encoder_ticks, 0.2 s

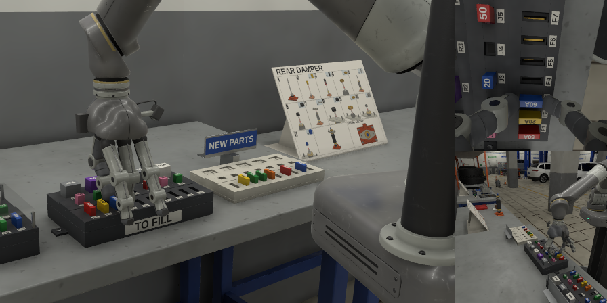R joints -76 47 -49 97 23 68 155, 479 375 933, -4 -1 -100, -95 -31 4, 25, tips 0 -26 174, 30 105 173, 0 23 178, -30 96 176. Torso joints 779. Camera -499 547 1317, 89 -35 -29, -35 -94 4
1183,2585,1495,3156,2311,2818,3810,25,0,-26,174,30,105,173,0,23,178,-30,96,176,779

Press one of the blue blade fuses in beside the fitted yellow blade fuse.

1178,2574,1488,3154,2298,2830,3812,29,0,-29,174,30,106,172,0,25,178,-30,95,176,779
